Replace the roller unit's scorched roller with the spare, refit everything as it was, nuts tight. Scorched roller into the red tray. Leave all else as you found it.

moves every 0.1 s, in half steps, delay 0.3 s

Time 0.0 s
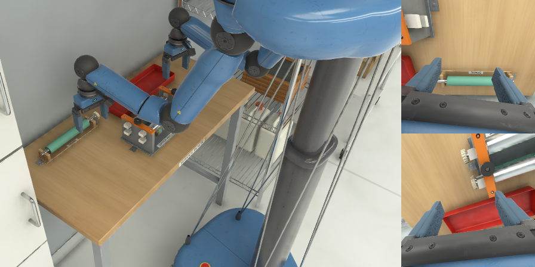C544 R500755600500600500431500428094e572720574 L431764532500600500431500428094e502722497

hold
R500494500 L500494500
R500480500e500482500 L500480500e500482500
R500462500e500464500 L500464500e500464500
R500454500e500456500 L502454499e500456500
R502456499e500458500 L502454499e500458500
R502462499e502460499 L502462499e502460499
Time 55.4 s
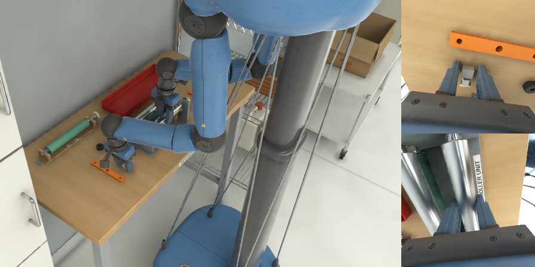C544 R492779558500600500583500444031e572716566 L461795511512598517417500556033e525715472

hold
R500482500
R500464500
R500436500
R502418508
R508414535
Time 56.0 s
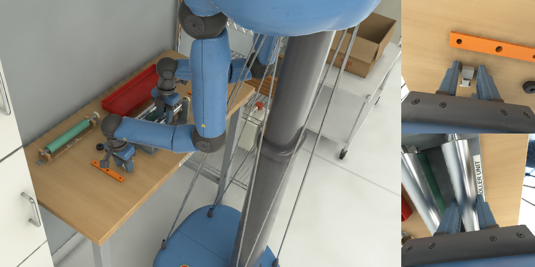C544 R492778558500600500583500444031e572716566 L460795511512598518417500556033e525715472

R512424563
R517444584
R519462596
R521476602
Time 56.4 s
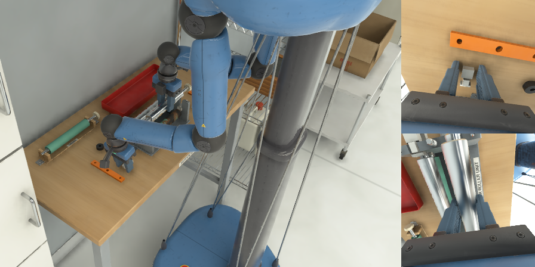C544 R493763561500600500583500444031e572716566 L461795510512598518417500556033e525715472

R523486603
R523496603
R521504602
R521514602
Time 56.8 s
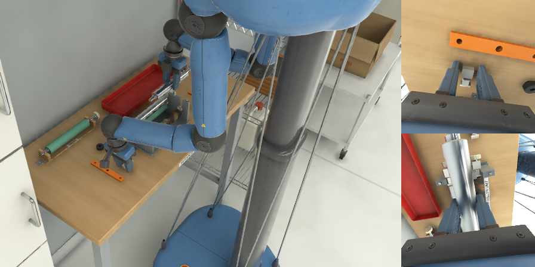C544 R497754578500600499583500444031e573716566 L461795511512598518417500556033e525715472

R521524602
R519534596
R518544590
R518558582
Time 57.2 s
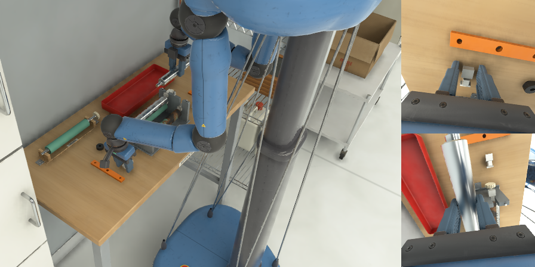C544 R501755600500600499583500444031e571716568 L461794511512598518417500556033e525715472

R516570572
R513582557
R510588543
R506584527
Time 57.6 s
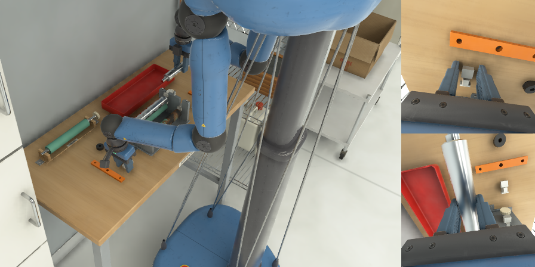C544 R505764621500600499583499444031e567716572 L461795511512598518417500556033e525715472

R503574514
R501552504
R500530500
R498510500
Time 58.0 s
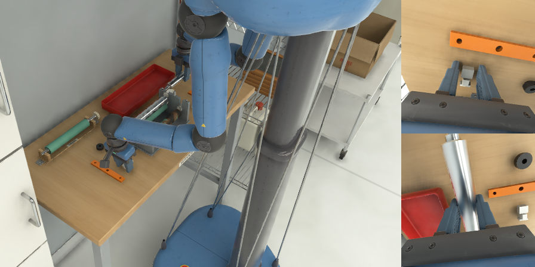C544 R508784632500600499583499444031e563715576 L461795511512598517417500556033e525715472

R500500500
hold
hold
hold
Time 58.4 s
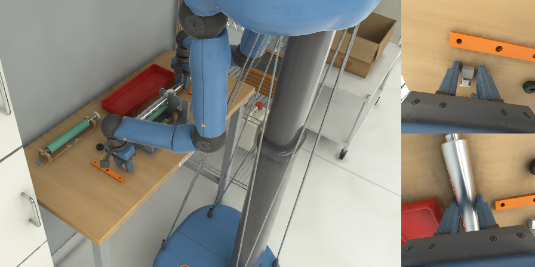C544 R508794633500600500583500444031e562715578 L461795511512598517417500556033e525715472

hold
R500500500500500500514
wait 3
L500500500
hold
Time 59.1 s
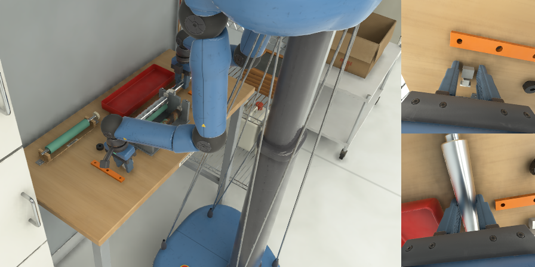C544 R508794633500600500583500444031e562715578 L461794511512598518417500556033e525715472

R500492498 L500494500
R500476498 L500484500
R501456496500500500489 L502466500
R502436491 L503446503
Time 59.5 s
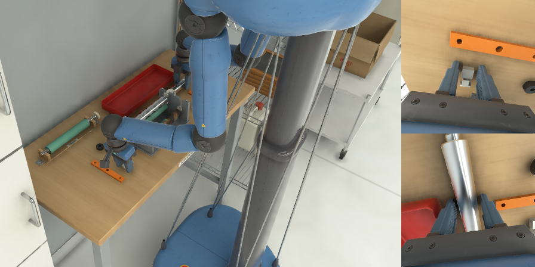C544 R508795633500600500583500444045e562715578 L461795511512598518417500556033e525715472

R502430471 L507434511496500501500
R503432442 L515428521493500504500
R505440421 L523430532491500506500
R505446411 L527434539491500506500
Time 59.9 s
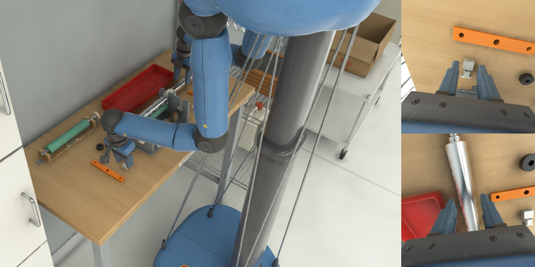C544 R508785632500600500583500444044e564715576 L461787511511598518417500556033e527715471

R506452407 L528440545489500507500
R505458405 L531444548487500507500
R505464405 L531454546489500507500
R507468402 L528468543489500507500
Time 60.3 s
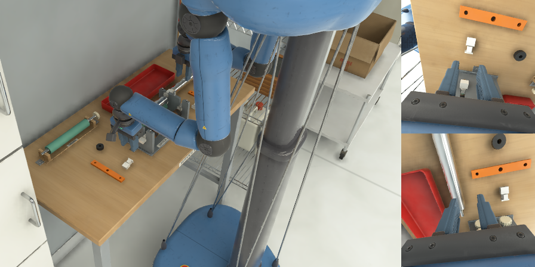C544 R509772617500600501583500444034e572716567 L465772517507599511417500556033e528714467

R506476408 L521492532493500506500
R503492423 L510520518497500503500
R503518448 L503544505
R501546477 L500558502
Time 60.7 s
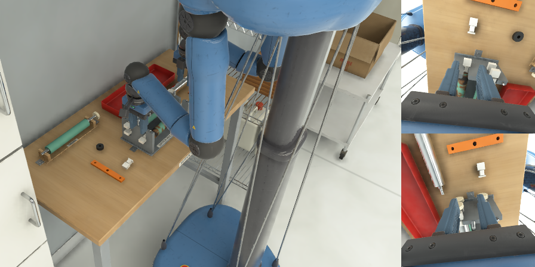C544 R510763596500600501583500444034e582716562 L472762527501600502417500556033e522715466

R501566494 L500562500
R500572500 L500554500
R500562500 L500542500
R500542500 L500528500
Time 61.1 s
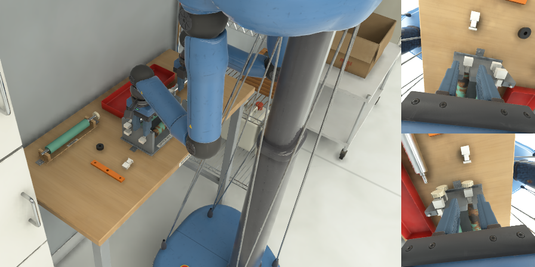C544 R511766584500600501583500444034e587715562 L473770529500600500417500556033e521715466

R502524500 L500516500
hold
hold
hold
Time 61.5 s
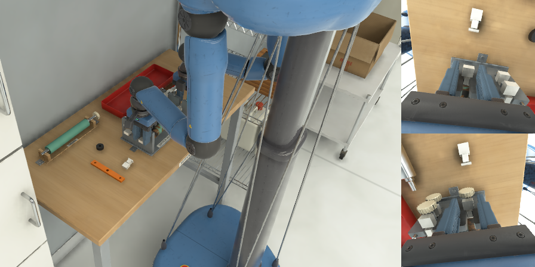C544 R511779584501600500583500444034e587715562 L473780530500600500417500556033e521715466

R500500500500500500478 L500500500500500500478
hold
hold
hold
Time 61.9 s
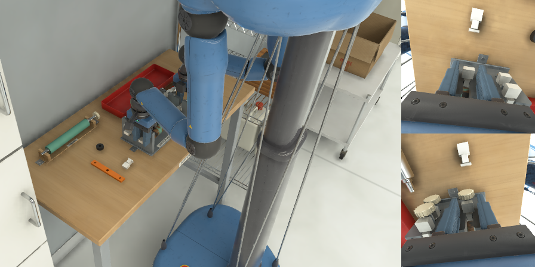C544 R511781584500600500583500444034e587715562 L473781530500600500417500556033e521715466

hold
hold
hold
R500498498500500500490 L502498500500502500490
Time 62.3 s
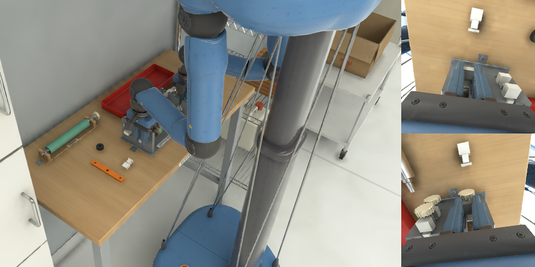C544 R511781584500600500583500444019e587715562 L473781530500600500417500556019e521715466

hold
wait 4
R500484500 L500482500
R500464500 L500462500
R502440500 L502438498
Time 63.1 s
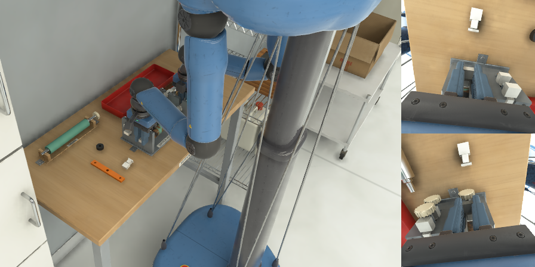C544 R511781584500600500583500443019e587715562 L473781530499600500418500557018e521715466

R500424500 L500420498
R502426510498500500500 L491418496502500498500
R503442524495500503500 L479434490503498497500
R503482551489500507500 L455478483507498494500
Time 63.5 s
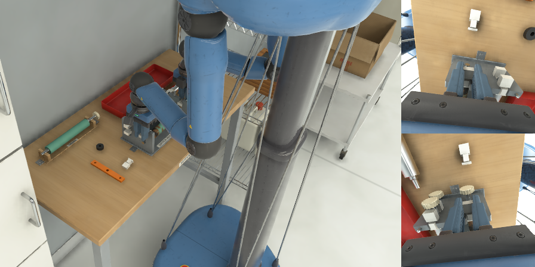C544 R511773584500600500583500444019e588715562 L473773530499600500418499557018e522715465

R504524573486500509500 L433526476512500491500
R503552579486500509500 L426558473514500491500
R502568573490500508500 L431574474513500493500
R504580563492500508500 L438584477511500493500
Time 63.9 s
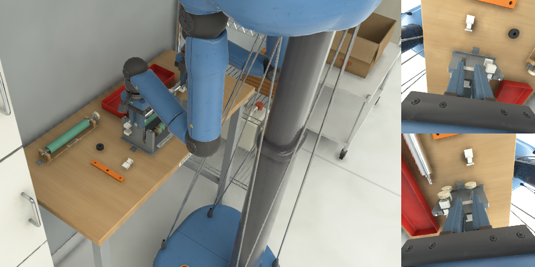C544 R511762590497600495583500444019e585715561 L468761527502600504417500556018e521715468

R505586550493500506500 L448588479509500496500
R503586534495500505500 L462586486506500499500
R502578518 L475578491504500499500
R502556508 L489558494
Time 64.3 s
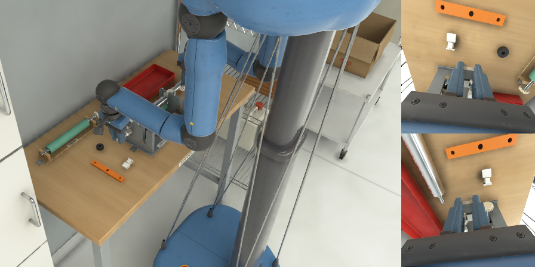C544 R512776606490598485583500444019e578716562 L453776522510599514417501556018e517716475

R500534502 L498536498
R500516500 L500516500
L500504500
R502500498
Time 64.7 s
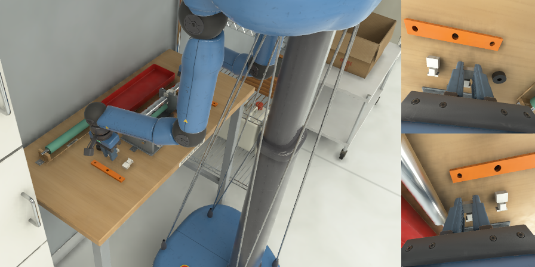C544 R512792611488598482583500444019e574716566 L447792520512598517417500556018e511716478

hold
hold
hold
hold
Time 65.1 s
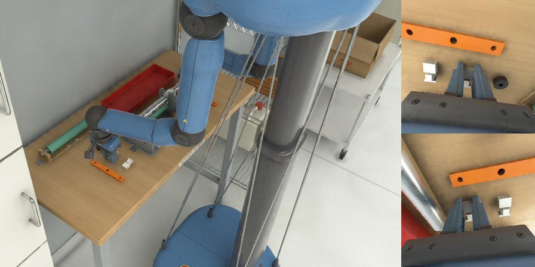C544 R512794611488598483583500444019e574716566 L447795520511598517417500556018e511716478

R502502500
hold
hold
R500502500500500500515 L500500500500500500515
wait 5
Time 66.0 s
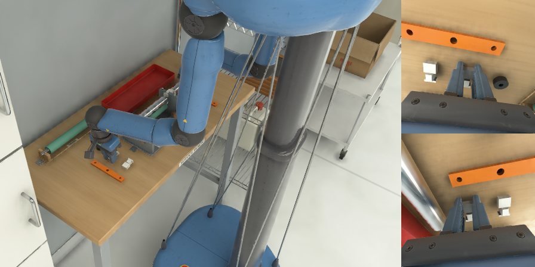C544 R513795611488598483583500444024e574716566 L447795520511598517417500556022e511716478

R500490500 L500496500
R502474500 L500488500
R501452496500500500511 L502476500500500500511
R496426491 L500462500
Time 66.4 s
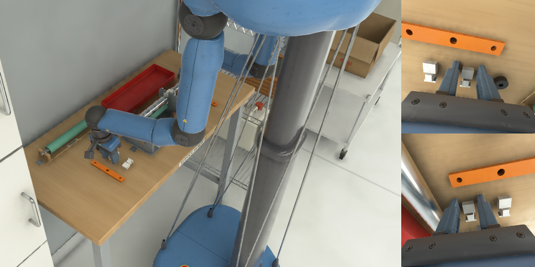C544 R512795611488598483583500444034e574716566 L447795520512598517417500556033e511716478

R490412475502500498500 L490454500
R484416454503500495500 L474450504498500500500
R476426438505500495500 L459452507495500503500
R471440425505500495500 L444460508495500503500
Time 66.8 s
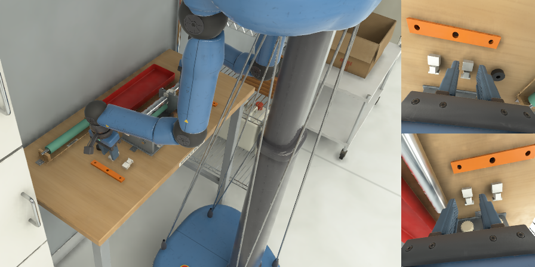C544 R512782609488598483583501444045e576716564 L447788520511598517417500556033e512716477

R467452417507500494500 L439468510495500503500
R466464411507500494500 L437472510493500504500
R467478405507500494500 L435474512493500504500
R466490403507500494500 L433476511493498506500
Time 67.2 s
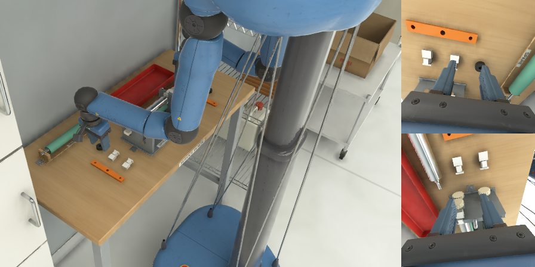C544 R507767595492599488582500443045e580716562 L437779521509599514417500556044e506716480

R465504405507500494500 L435478510493498506500
R465520407507500494500 L435480510493500506500
R468544419505500495500 L433480511493500506500
R473568434503500497500 L430482509493500506500
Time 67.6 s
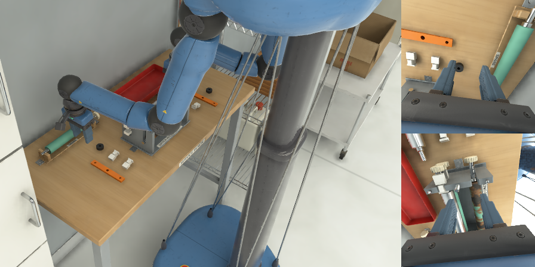C544 R499763575496600495582500443045e580716565 L422773524506599509417500556044e494714486

R484580456502500498500 L437484510493500504500
R494580481 L445486510493500504500
R499568496 L459490509495500505500
R502546500 L472492504
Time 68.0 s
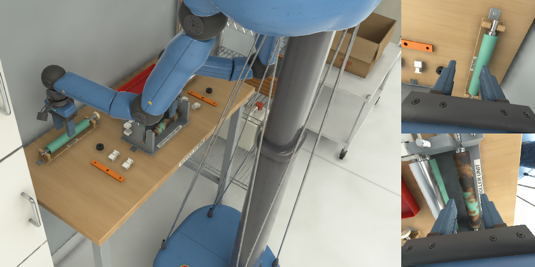C544 R493774559500600500582500443045e573716566 L407769526502600503417500556044e481709491

R502524498 L486496501
R502510498
hold
hold
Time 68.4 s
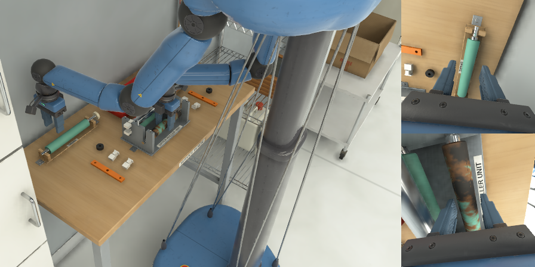C544 R493786558500600500582500443045e571716566 L399767527500600500417500556044e473705495

R500498500500500500460
R500500502502500500460
R500500500502500500460
R500500500500500500460
hold
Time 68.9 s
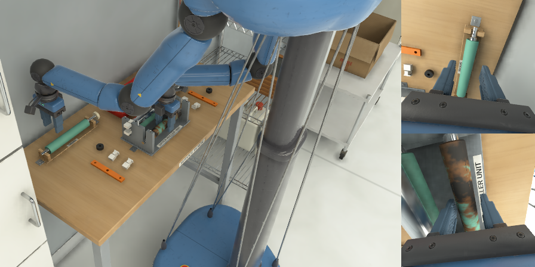C544 R493787557500600499582500443045e571716566 L399767527500600500417500556044e472705495

hold
hold
hold
hold
hold
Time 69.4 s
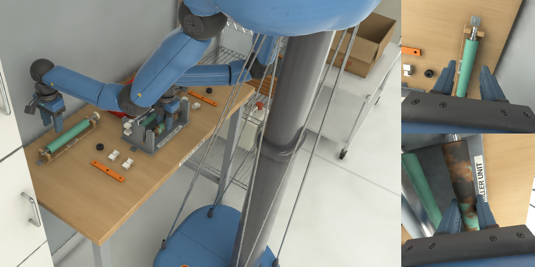C544 R492787558500600500583500443031e571716566 L399768527500600500417500556044e472705495

R502484498 L503500505
R502466498 L509502512
R502440498 L515508523
R502420500 L521514532
R502408500 L525524539
R497408507 L528534541
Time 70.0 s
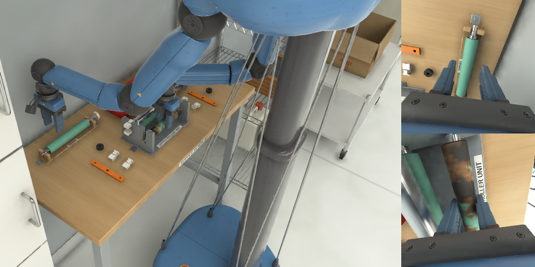C544 R492785558500600500583500443031e572716566 L399768528500600500417500556044e472705495

R484422530 L522546536500502500500
R469440556 L514556526
R458470577 L507558513
R452496589 L501552506
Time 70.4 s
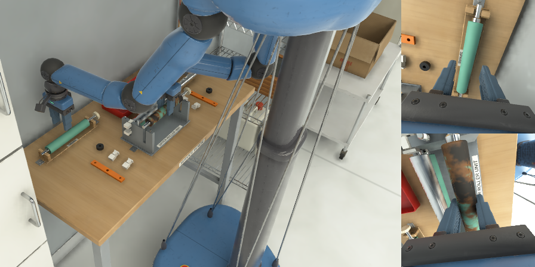C544 R492766558500600500582500443031e572716566 L405773537500600500417500556044e474705498

R454514590 L498540502
R456524588 L500530500
R458530585 L502520498
R457536583 L502512498
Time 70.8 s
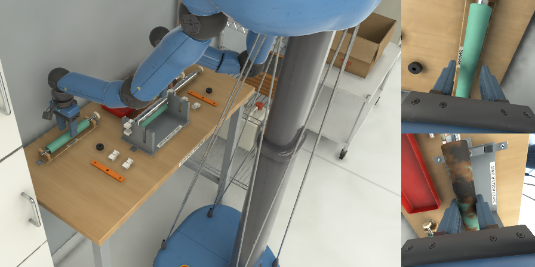C544 R486758571500600499583499444031e562716567 L407784540500600500417500556044e472703501

R457540583 L502506500
R457544581 L500502500
R458548579
R461552574
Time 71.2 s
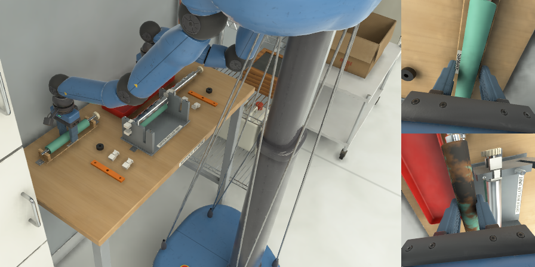C544 R475766592501600499582499443031e552713572 L407791540500600500417500556044e470701503

R470550560
R480548541
R490552521
R495556505
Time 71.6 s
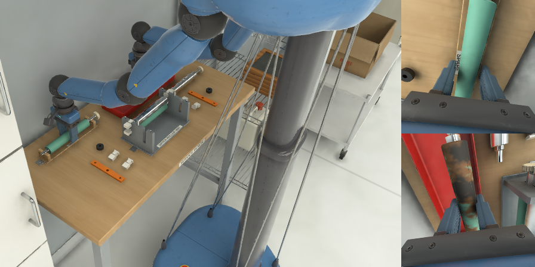C544 R466777609501600499582499443031e539708580 L406791541500600500417500556044e470701503

R500544500
R500528498
R500512498
R500502500
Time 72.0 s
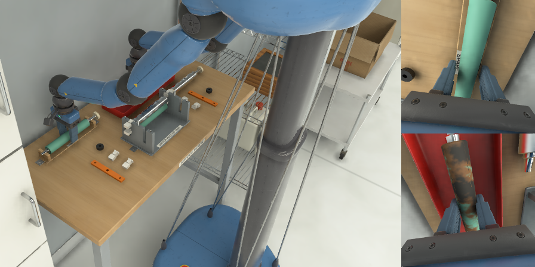C544 R463789615501600500582499443031e532704585 L406791541500600500417500556044e470701503

hold
hold
hold
L500500500500500500460
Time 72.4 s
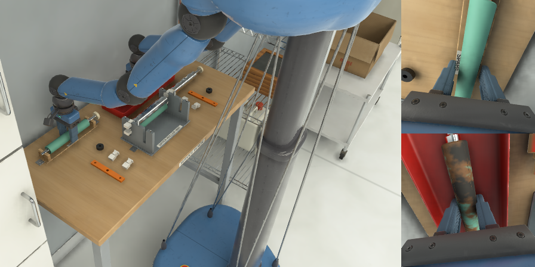C544 R463794615500600500582500443031e530703585 L406791541500600500417500556044e470701503

L500500500500500500460
L502498500500500500460
hold
L500500500500500500468
L500500500
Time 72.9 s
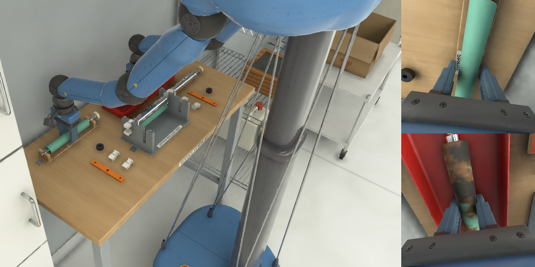C544 R463794615500600500582500443031e530703586 L406791541500600500417500556044e470701503

hold
hold
hold
hold
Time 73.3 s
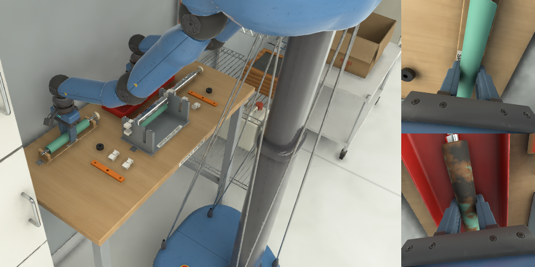C544 R463794615500600500583500444031e530703586 L407791541500600500417500556031e470701503

hold
hold
hold
hold
hold
R500500498500500500514
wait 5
R502496500 L500490500
R502488500 L500472500
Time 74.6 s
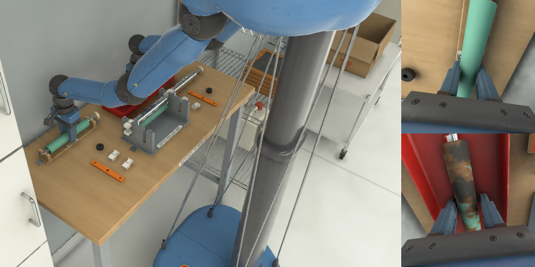C544 R463794615500600500583500444045e530703586 L407791541500600500417500556030e470701503

R502474500 L500448500
R502460500 L502426500
R506456501498500502489 L511422502
R512462499 L528438506
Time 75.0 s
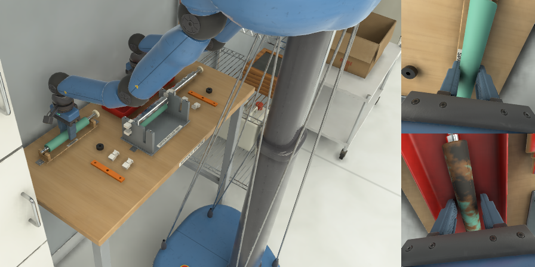C544 R463792615500600500583500444045e531703585 L406788541500600500417500556030e471702502

R528472498498500500500 L554454511
R548478495495500503500 L580458517
R564484494493498504500 L598460519
R572488494493498504500 L605464520
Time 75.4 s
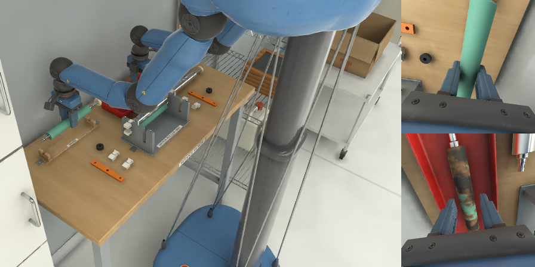C544 R465783615499600499583500444036e536706583 L411773541500600500417500556030e477706499

R574490494493500506500 L607468521
R574494492493500506500 L605470522
R572496492493500504500 L605474522
R572496492493500504500 L605478522
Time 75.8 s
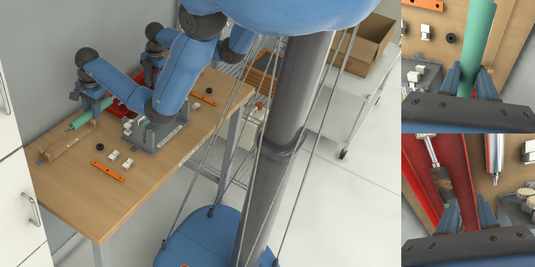C544 R479780614496600494583500444034e549712580 L432765546500600500417500556030e491712495

R572498494493500504500 L606482524
R574498494491500504500 L608484523
R571498495493500504500 L610490523
R562498494495500505500 L610496523
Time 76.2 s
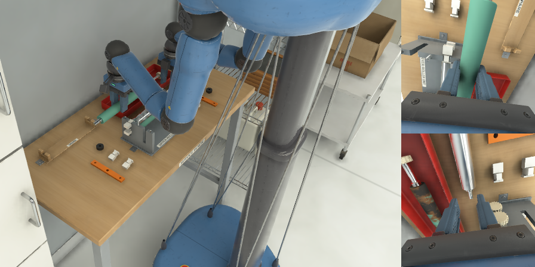C544 R495779612492599489583500444034e563715573 L455760550500600500417500556030e503715489

R548500493495500503500 L605508522
R532500495496500501500 L597526521
R516500498 L575538516
L541540509
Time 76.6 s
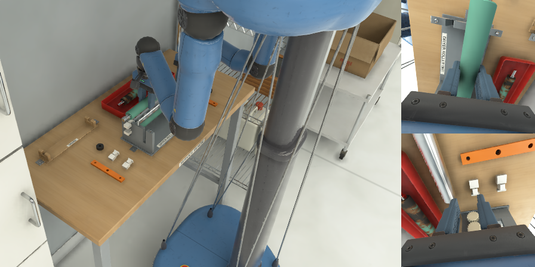C544 R509778611488598484583501444034e573716566 L479759555499600500417500556030e510716484

R500500500 L515530505
hold
L502500500
hold
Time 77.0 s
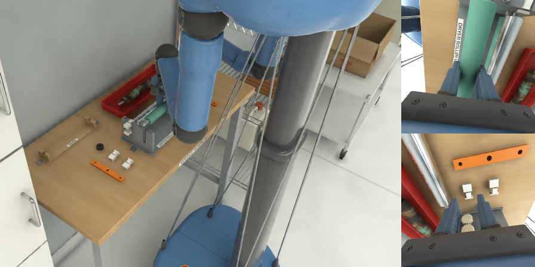C544 R512778611488598482583500444034e575716564 L492767558500600500417500556030e512716481

hold
hold
L500506500
L500516500
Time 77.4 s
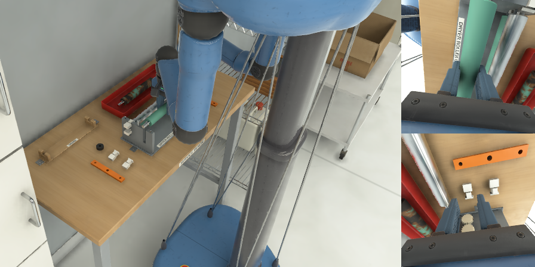C544 R512778611488598483583500444034e575716564 L492767558500600500417500556030e512716481

L500522500
L500526500
L502536498
L502548500
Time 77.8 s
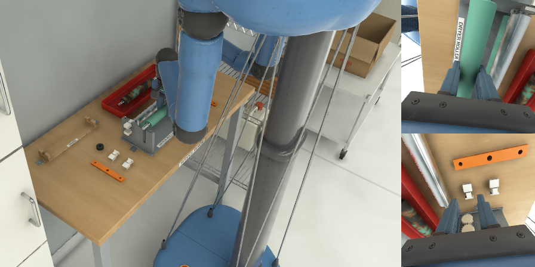C544 R512778611488598483583500444034e575716564 L492770558500600500417500556030e512716481

L500558500
L502552502
L502536500
L502522500
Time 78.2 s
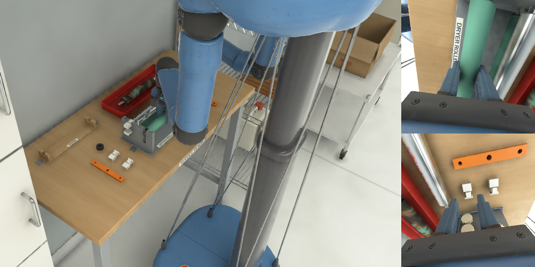C544 R512778610488598483583500444034e575716564 L492779558500600500417500556031e512716480

L502512500
L502504500502500500500
hold
hold
